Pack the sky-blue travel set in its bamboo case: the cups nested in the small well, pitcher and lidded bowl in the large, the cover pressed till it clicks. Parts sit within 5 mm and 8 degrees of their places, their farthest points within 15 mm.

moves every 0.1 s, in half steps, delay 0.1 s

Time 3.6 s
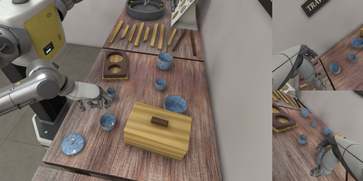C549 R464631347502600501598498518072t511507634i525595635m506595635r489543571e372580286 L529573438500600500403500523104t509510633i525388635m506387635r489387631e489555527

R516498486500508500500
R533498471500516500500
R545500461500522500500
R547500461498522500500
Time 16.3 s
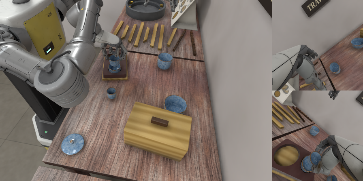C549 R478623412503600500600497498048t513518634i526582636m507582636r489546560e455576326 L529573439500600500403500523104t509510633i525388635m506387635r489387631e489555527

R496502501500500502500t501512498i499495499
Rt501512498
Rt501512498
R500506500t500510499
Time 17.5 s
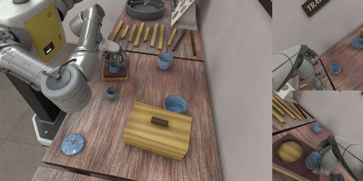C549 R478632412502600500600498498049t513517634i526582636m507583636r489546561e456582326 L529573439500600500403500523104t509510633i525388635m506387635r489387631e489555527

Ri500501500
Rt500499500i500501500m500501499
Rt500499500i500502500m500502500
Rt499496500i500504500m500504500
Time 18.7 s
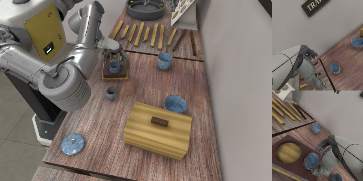C549 R478627411502600500600498498058t513514634i526588636m507588636r489544570e455580326 L529573439500600500403500523104t509510633i525388635m506387635r489387631e489555527

R493476414
R495488402
R495496402m500499500
R495502404t500505500i500498500m500497500r500500499
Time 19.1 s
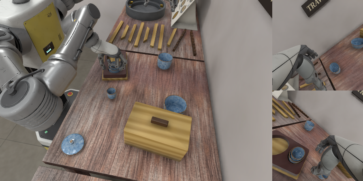C549 R478623393502600500600498498058t513514634i526588636m507588636r489544571e441577310 L529573439500600500403500523104t509510633i525388635m506387635r489387631e489555527

R494510412t500502500i500499500m500498500r500500501
R495518426t500502500i500499500
R496526449i500498500m500499500
R498530473
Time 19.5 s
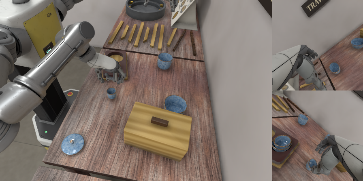C549 R477626375502600500600498498053t513517634i526587636m507586636r489544572e420578296 L529573439500600500403500523104t509510633i525388635m506387635r489387631e489555527

R500522490
R500510500
hold
R498498502
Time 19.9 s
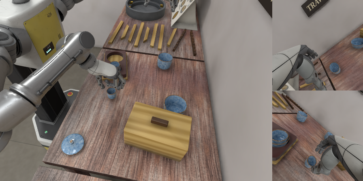C549 R477630373502600500600498498052t513517634i526585636m507585636r489544572e415581293 L529573439500600500403500523104t509510633i525388635m506387635r489387631e489555527

hold
R498508502
R495524503
R495532505
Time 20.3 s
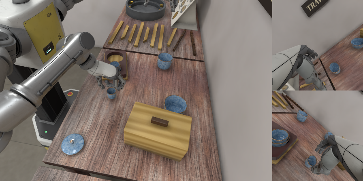C549 R477632373502600500600498498052t513517634i526585636m507585636r489544572e415581293 L529573439500600500403500523104t509510633i525388635m506387635r489387631e489555527

R495528503
R498520502t500503500i500496500m500496500
R498510502t501505500i500494500m500494500
R500502502i500494500
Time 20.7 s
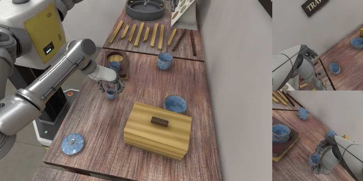C549 R477638373502600500600498498048t513518634i526583636m507583636r489544572e416584293 L529573439500600500403500523104t509510633i525388635m506387635r489387631e489555527

Rt501504500i500494500m500494500
Rt501504500i500494500m500494500
Rt500499500i500494500m500494500
Rt500502499i500498499m500499499
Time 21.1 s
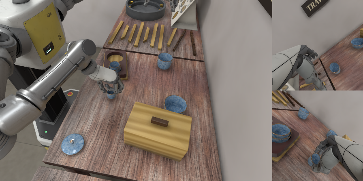C549 R477638373502600500600498498039t514521634i526576636m507576636r489544572e416585293 L529573439500600500403500523104t509510633i525388635m506387635r489387631e489555527

Rt501508499i499498499m500498499r500500498
Rt501514498i499497499m500497498r500500497
Rt501513498i499495499m500495498r500500497
Rt501512498i500493499m500494498r500500497
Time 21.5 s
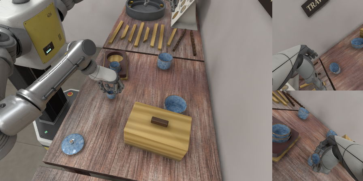C549 R477638373502600500600498498038t514522634i525576636m507576636r489544570e416585293 L529573439500600500403500523104t509510633i525388635m506387635r489387631e489555527

Rt501512498r500500497
Rt501512498r500500497
Rt501512498r500500497
Rt501512498r500501497
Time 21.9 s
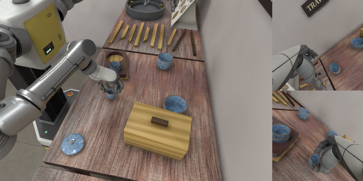C549 R477638373502600500600498498037t514522634i526575636m507576635r489544566e416585293 L529573439500600500403500523104t509510633i525388635m506387635r489387631e489555527

Rt501512498r500501497
hold
Rt501512498r500501497
R497494504
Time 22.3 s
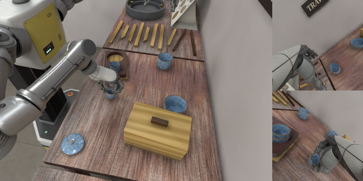C549 R477638373502600500600498498037t514522634i526575636m507576635r489545562e416585293 L529573439500600500403500523104t509510633i525388635m506387635r489387631e489555527

R497474504
R499450504
R500428512
R498414524
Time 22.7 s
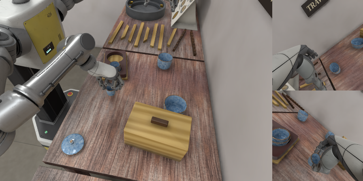C549 R477631374502600500600498498037t514522634i526575636m507576635r489546560e416582294 L529573439500600500403500523104t509510633i525388635m506387635r489387631e489555527

R499418544
R502430565
R503454583
R503476596
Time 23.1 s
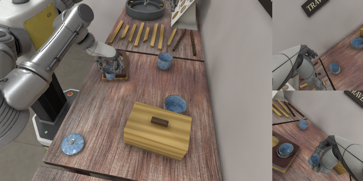C549 R477616382502600500600498498037t514522634i526575636m507576635r489546560e426574300 L529573439500600500403500523104t509510633i525388635m506387635r489387631e489555527

R503494598
R501504595
R499514583
R500522567
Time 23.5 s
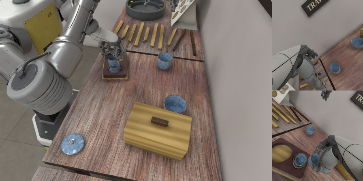C549 R478614405502600500600498497037t514522634i526575636m507576635r489546560e446571317 L529573439500600500403500523104t509510633i525388635m506387635r489387631e489555527

R498528540
R497526518
R497516504
hold
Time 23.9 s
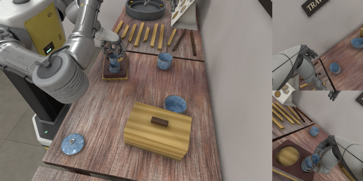C549 R478620412502600500600498497037t514522634i526575636m507576635r489546560e455573327 L529573439500600500403500523104t509510633i525388635m506387635r489387631e489555527

hold
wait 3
R498500500
hold
hold
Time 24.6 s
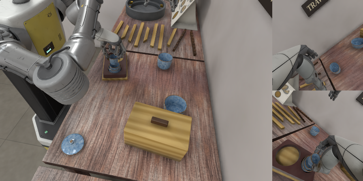C549 R478620412502600500600498498037t514522634i526575636m507576635r489546560e455573327 L529573439500600500403500523104t509510633i525388635m506387635r489387631e489555527

hold
R498514498t502511498m499495499r500501500
R501528496t502509498i499495498m499496499
R503534496t502509499i499495499
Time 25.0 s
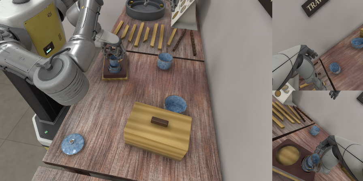C549 R478623412502600500600498498037t514522634i526575636m507576635r489546560e455574326 L529573439500600500403500523104t509510633i525388635m506387635r489387631e489555527

R500530498t502508499
R498522500
R496514501t501506499i499497499m500497499
R498506502t500502500i500499500m500499500
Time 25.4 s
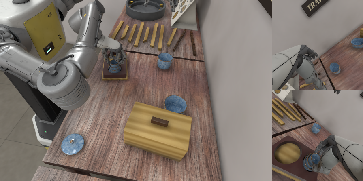C549 R479629412502600500600498498037t514522634i526575636m506576635r489547560e455578326 L529573439500600500403500523104t509510633i525388635m506387635r489387631e489555527

R498502500t500499500i500501500m500501500
hold
R498500500i500501500m500501500
Rt500499500i500501500m500501500
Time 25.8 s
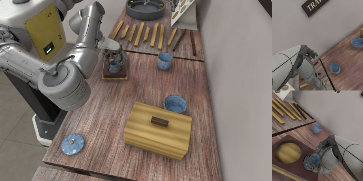C549 R479629412502600500600498498040t514520634i526577636m507577636r489547560e455579326 L529573439500600500403500523104t509510633i525388635m506387635r489387631e489555527

Rt500497500i500503500m500503500
Ri500504500m500504500
Ri500505500m500504500r500498503
Rt500501500r500497507
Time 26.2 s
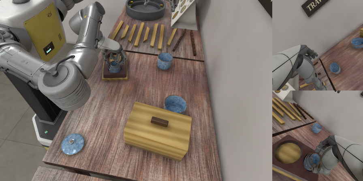C549 R479630412502600500600498498046t513518634i526580636m507581636r489547560e456579326 L529573439500600500403500523104t509510633i525388635m506387635r489387631e489555527

Rr500497507
R498494500r500499506
R503474496r500500504
R510456487500502500500t500499500i500501500m500501500r500500503
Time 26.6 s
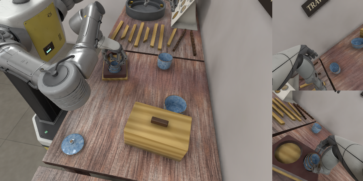C549 R479629412502600500600498498047t513519634i526583636m507582636r489543569e455579326 L529573439500600500403500523104t509510633i525388635m506387635r489387631e489555527

R534458465500504500500t499496500i500504500m500505500
R559470445500506500500t499492500i499508500m500508500
R571482432500506500500t498490500i499510500m500510500
R574488429500506498500t498489500i500511500m500511500
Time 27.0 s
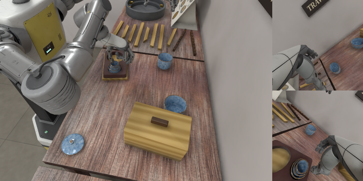C549 R486622405502600500600498495055t513515634i526587636m507587636r489543571e450575320 L529573439500600500403500523104t509510633i525388635m506387635r489387631e489555527

R574492429500506498500t498489500i500511500m500511500
R574494431500506498500t498489500i500511500m500511500
R574496431500506498500t498489499i500511499m500511499
R574498431500508498500t498489499i500510499m500511499
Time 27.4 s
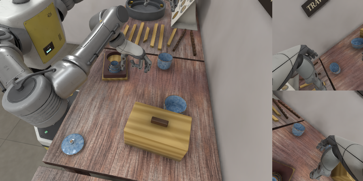C549 R505620388502600500600498490087t510499634i525603636m507602636r489543571e443577312 L529573439500600500403500523104t509510633i525388635m506387635r489387631e489555527

R576500431498508498500t499492499i500508499m500509500
R576500431498506498500m500505500
R574502431500506498500
R574504431500508498500
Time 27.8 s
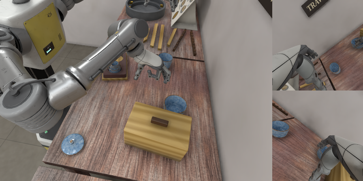C549 R522620373502600500599498485104t509490633i526613635m507613635r489543571e441578310 L529573439500600500403500523104t509510633i525388635m506387635r489387631e489555527

R573506433498508498500
R573508435498506498500
R566514442500506498500
R554520452
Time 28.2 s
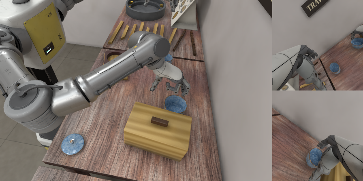C549 R538622359501600500598499481104t509490633i526613635m507613635r489543571e442581311 L529573439500600500403500523104t509510633i525388635m506387635r489387631e489555527

R533524469498504498500
R517526484
R505516497
R500504502
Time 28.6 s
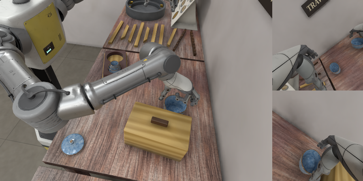C549 R545626352502600500598498478104t509490633i526613635m507613635r489543571e444584312 L529573439500600500403500523104t509510633i525388635m506387635r489387631e488555527

hold
hold
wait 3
R500496502
hold
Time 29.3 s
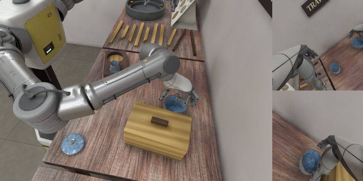C549 R545627352502600499598498478104t509490633i526613635m507613635r489543571e444584312 L529573439500600500403500523104t509510633i525388635m506387635r489387631e488555527

hold
R498498502
hold
R498508502
R496524501
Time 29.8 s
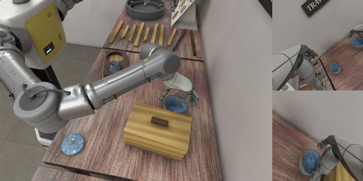C549 R545627353502600499598498478104t509490633i526613635m507613635r489543571e445584313 L529573439500600500403500523104t509510633i525388635m506387635r489387631e489555527

R496532501
R496528501
R498520502t501505501i500495501m500496500
R498510502t501507501i500494501m500495500
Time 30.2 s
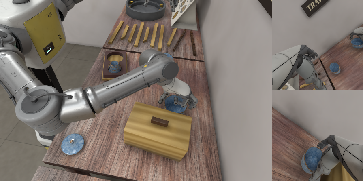C549 R545633353502600499598498478104t509490633i526613635m507613635r489543571e444587312 L529573439500600500403500523104t509510633i525388635m506387635r489387631e489555527

Ri500494500m500495500
Rt501504500i500496500m500495500
Rt501503500i500496500m500495500
Rt500499500i500501500m500495500
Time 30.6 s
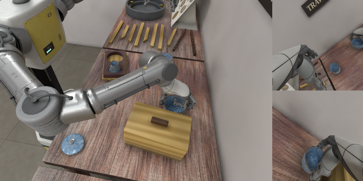C549 R545634353502600499598498478093t510497634i526606635m507606635r489543571e444588312 L529573439500600500403500523104t509510633i525388635m506387635r489387631e488555527

Rt500501500i500499500m500499500
Rt500507501i500497500m500498500
Rt501514501i500493501m500496500r500500497
Rt500517501i500493501m500493500
Rt500515501r500500497
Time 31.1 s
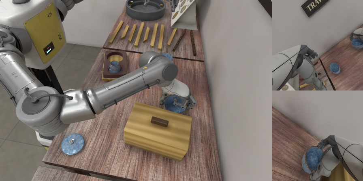C549 R545634353502600499598498478089t510499634i526604635m507605635r489543569e444588312 L529573439500600500403500523104t509510633i525388635m506387635r489387631e488555527

Rt500515501i499491501m500491500r500500497
Rt500514501r500500497
R498482502500498500500t500514501r500500497
R495456503500494500500t500515501r500501497e502492502
R485430518500488500500t500515501r500501497
